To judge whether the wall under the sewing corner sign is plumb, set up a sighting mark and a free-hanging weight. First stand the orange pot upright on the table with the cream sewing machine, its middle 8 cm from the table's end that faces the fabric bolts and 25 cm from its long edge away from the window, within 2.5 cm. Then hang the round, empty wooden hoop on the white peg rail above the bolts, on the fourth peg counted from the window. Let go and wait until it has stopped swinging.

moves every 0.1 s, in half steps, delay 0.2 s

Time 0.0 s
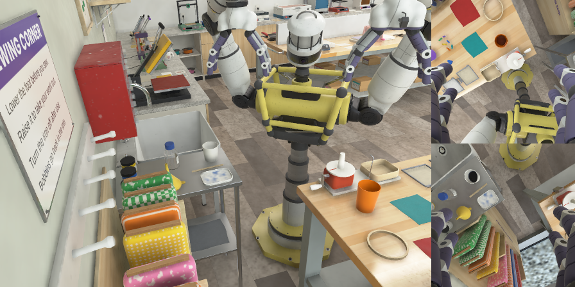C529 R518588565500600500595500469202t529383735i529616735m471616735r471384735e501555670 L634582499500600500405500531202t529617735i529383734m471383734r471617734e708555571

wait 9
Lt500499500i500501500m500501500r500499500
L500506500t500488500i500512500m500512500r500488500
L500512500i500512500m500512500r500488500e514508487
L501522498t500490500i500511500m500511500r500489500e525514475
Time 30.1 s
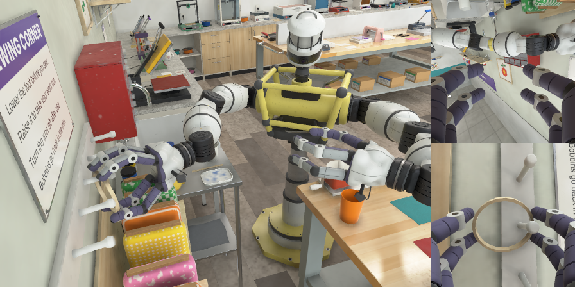C529 R413625422423500437500400500120t530426735i529572735m471575735r471428735e485638592 L560619454427500568433483428080t530552735i529447734m471447735r471553735e677646496

Rm500499500
hold
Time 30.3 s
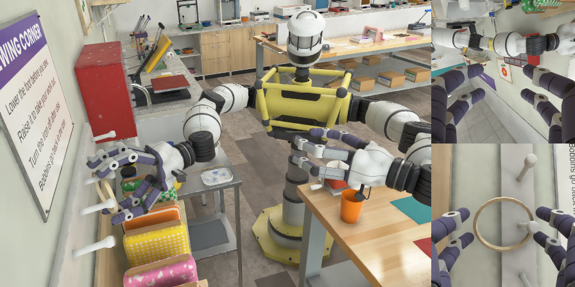C529 R413625422423500437500400500136t530419734i529581735m471581735r471420735e485638592 L560619454427500568433483428080t530552735i529447734m471447735r471553735e677646496

hold
hold
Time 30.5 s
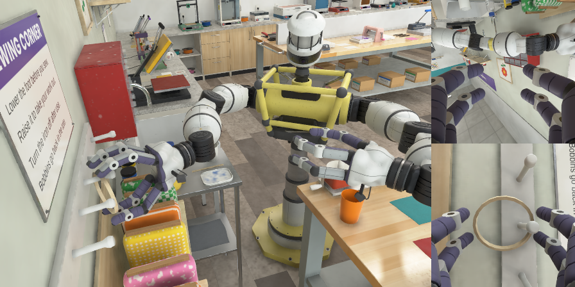C529 R413625422423500437500400500136t530419734i529581735m471581735r471419735e485638592 L560619454427500568433483428080t530552735i529447734m471447735r471553735e677646496

hold
hold
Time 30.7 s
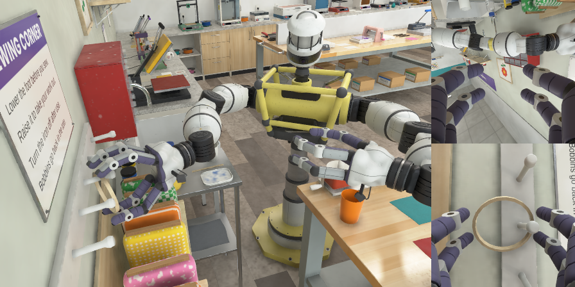C529 R413625422423500437500400500136t530419735i529581735m471581735r471419735e485638592 L560619454427500568433483428080t530552735i529447734m471447735r471553735e677646496

R503500502
R510500506
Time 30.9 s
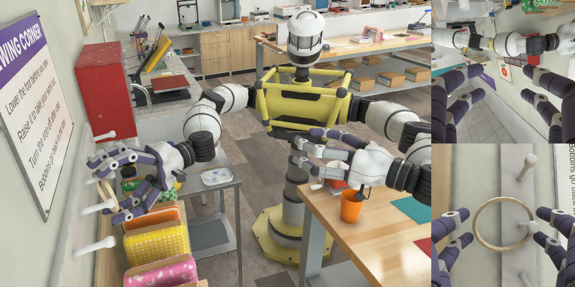C529 R413625422423500437500400500136t530419735i529581735m471581735r471419735e485638592 L560619454427500568433483428080t530552735i529447734m471447735r471553735e677646496

R522500510
R532500513t500494500i500506500m500506500r500494500
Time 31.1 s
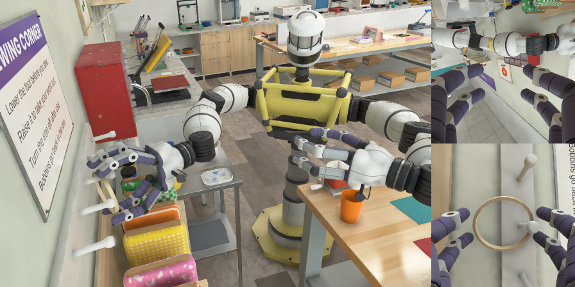C529 R413625422423500437500400500136t530419735i529581735m471581735r471419735e485637592 L560619454427500568433483428080t530552735i529447734m471447735r471553735e677646496

R545496518t500488500i500512500m500512500r500488500
R553492523
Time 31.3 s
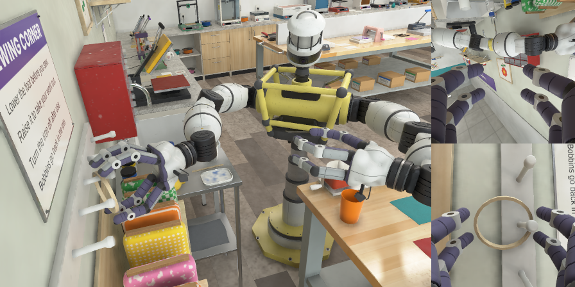C529 R415626423423500437500400500136t530419735i529581735m471581735r471419735e483636594 L560619454427500568433483428080t530552735i529447734m471447735r471553735e677646496

R563486526e488462521
R569482528
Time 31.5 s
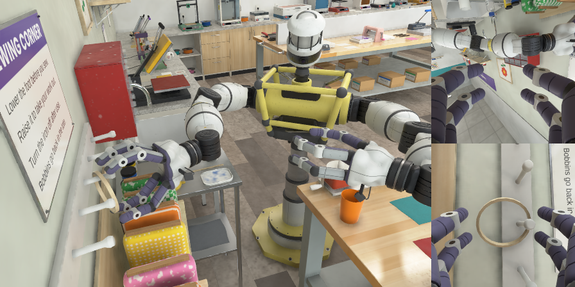C529 R420625425423500437500400500147t530413735i529586735m471586735r471414735e480634596 L560619454427500568433483428080t530552735i529447734m471447735r471553735e677646496

R575476531
R575478533
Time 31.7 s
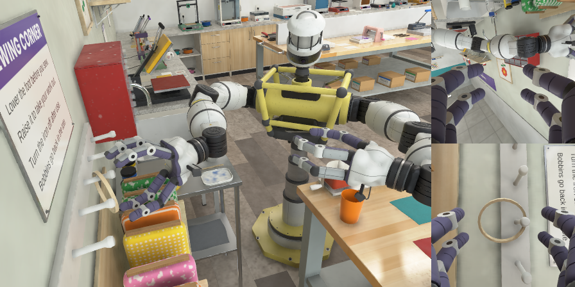C529 R426624428423500436500400500158t530408735i529592735m471592735r471408735e478630599 L560619454427500568433483428080t530552735i529447734m471447735r471553735e677646496

R568480529e508466511
R558482523
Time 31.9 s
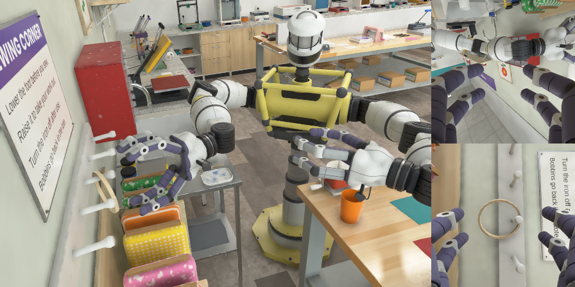C529 R434622431423499436501400500159t530408735i529592735m471592735r471408735e477626601 L560619454427500568433483428080t530552735i529447734m471447735r471553735e677646496

R541486516
R526492510
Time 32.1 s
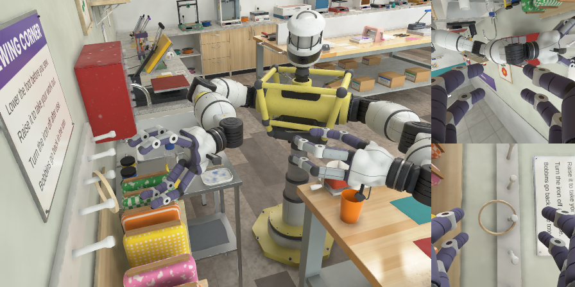C529 R441620435423500436500400500159t530408735i529592735m471592735r471408735e477623603 L560619454427500568433483428080t530552735i529447734m471447735r471553735e677646496

R511496504
hold
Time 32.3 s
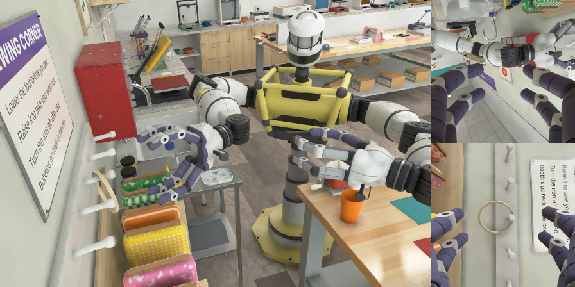C529 R446618437423500436500400500159t530408735i529592735m471592735r471408735e477621603 L560619454427500569433483428080t530552735i529447734m471447735r471553735e677646496

hold
R500500500
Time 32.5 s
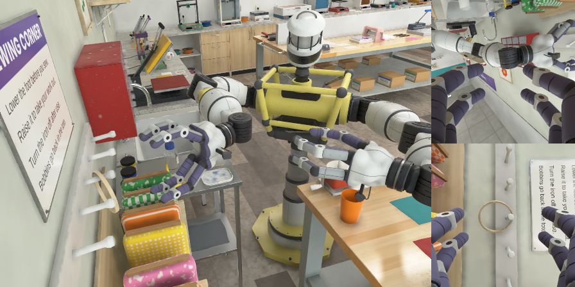C529 R447618437423500436500400500159t530408735i529592735m471592735r471408735e478620604 L560619454427500569433483428080t530552735i529447734m471447735r471553735e677646496

hold
hold
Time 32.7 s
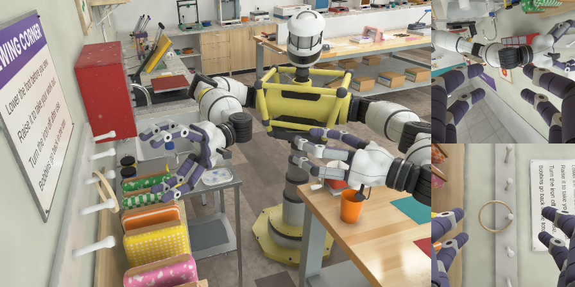C529 R447618437423500437500400500159t530408735i529592735m471592735r471408735e478620603 L560619454427500568433483428080t530552735i529447734m471447735r471553735e677646496

hold
hold
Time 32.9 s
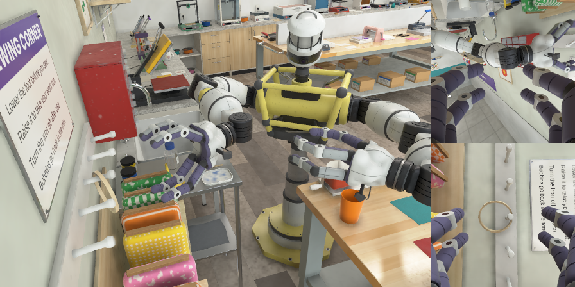C529 R447618437423500437500400500159t530408735i529592735m471592735r471408735e478620603 L560619454427500568433483428080t530552735i529447734m471447735r471553735e677646496

hold
hold
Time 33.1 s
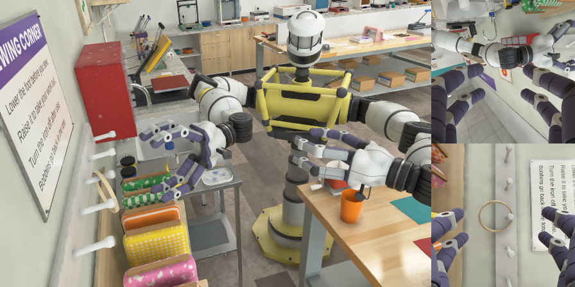C529 R447618437423500437500400500159t530408735i529592735m471592735r471408735e478620603 L560619454427500568433483428080t530552735i529447734m471447735r471553735e677646496

hold
hold
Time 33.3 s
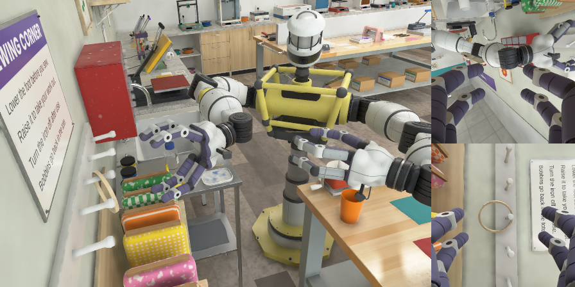C529 R447618437423500437500400500159t530408735i529592735m471592735r471408735e478620603 L560619454427500568433483428080t530552735i529447734m471447735r471553735e677646496

hold
hold
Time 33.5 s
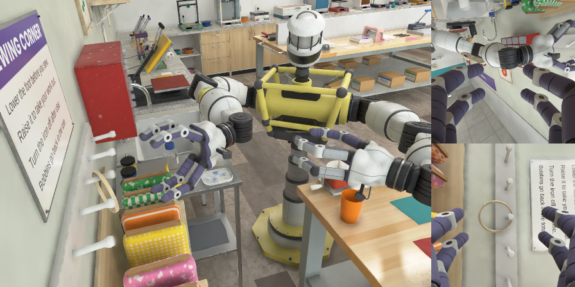C529 R447618437423500437500400500159t530408735i529592735m471592735r471408735e478620603 L560619454427500568433483428080t530552735i529447734m471447735r471553735e677646496

hold
hold
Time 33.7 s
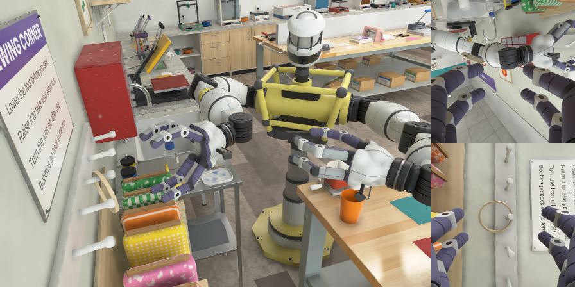C529 R447618437423500437500400500159t530408735i529592735m471592735r471408735e478620603 L560619454427500568433483428080t530552735i529447734m471447735r471553735e677646496

hold
hold
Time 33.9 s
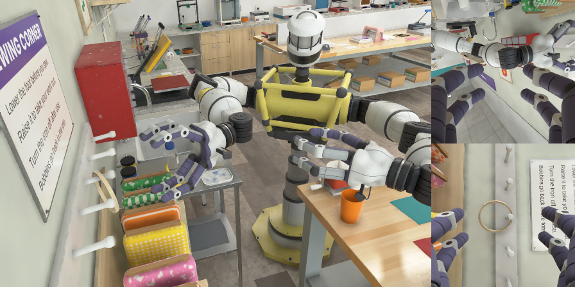C529 R447618437423500437500400500159t530408735i529592735m471592735r471408735e478620603 L560619454427500568433483428080t530552735i529447734m471447735r471553735e677646496

hold
hold
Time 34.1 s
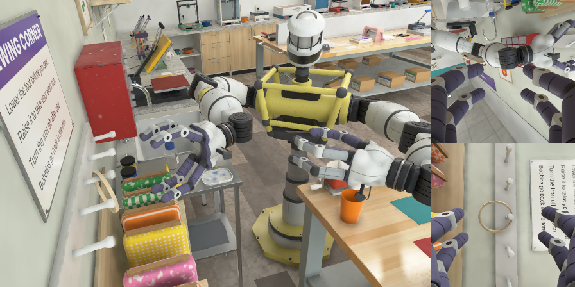C529 R447618437423500437500400500159t530408735i529592735m471592735r471408735e478620603 L560619454427500568433483428080t530552735i529447734m471447735r471553735e677646496

hold
hold
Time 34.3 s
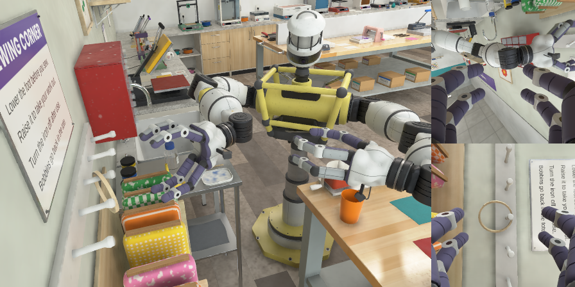C529 R447618437423500437500400500159t530408735i529592735m471592735r471408735e478620603 L560619454427500568433483428080t530552735i529447734m471447735r471553735e677646496

hold
hold
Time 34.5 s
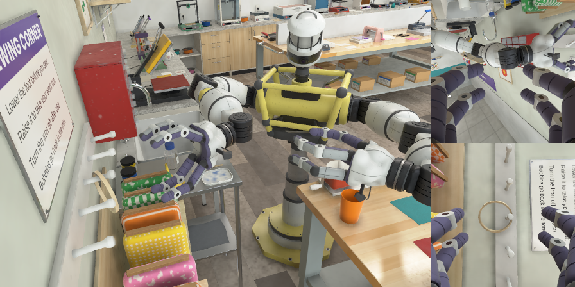C529 R447618437423500437500400500159t530408735i529592735m471592735r471408735e478620603 L560619454427500568433483428080t530552735i529447734m471447735r471553735e677646496

hold
hold
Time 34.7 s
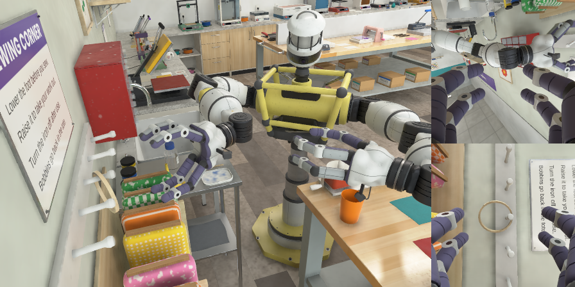C529 R447618437423500437500400500159t530408735i529592735m471592735r471408735e478620603 L560619454427500568433483428080t530552735i529447734m471447735r471553735e677646496

hold
hold
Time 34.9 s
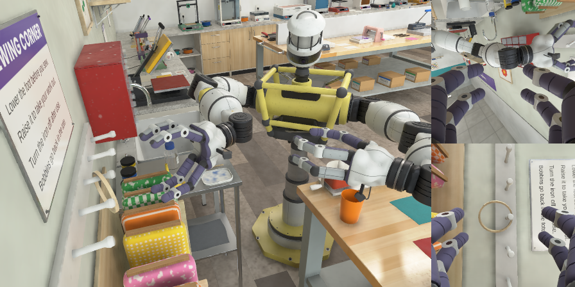C529 R447618437423500437500400500159t530408735i529592735m471592735r471408735e478620603 L560619454427500568433483428080t530552735i529447734m471447735r471553735e677646496

hold
hold
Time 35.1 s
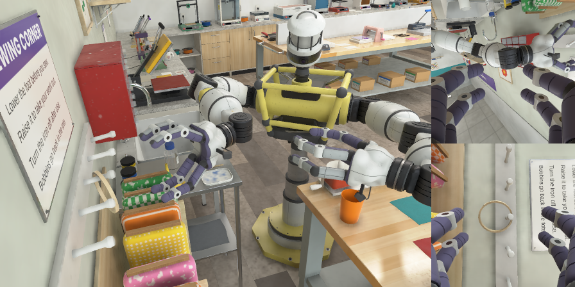C529 R447618437423500437500400500159t530408735i529592735m471592735r471408735e478620603 L560619454427500568433483428080t530552735i529447734m471447735r471553735e677646496

hold
hold
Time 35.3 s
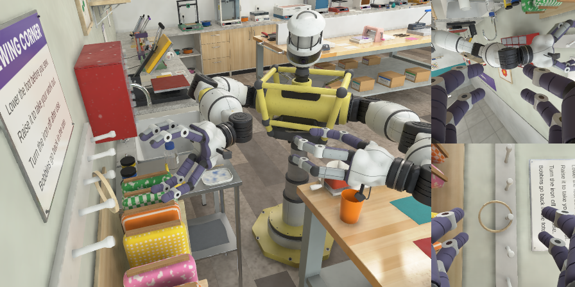C529 R447618437423500437500400500159t530408735i529592735m471592735r471408735e478620603 L560619454427500568433483428080t530552735i529447734m471447735r471553735e677646496

done
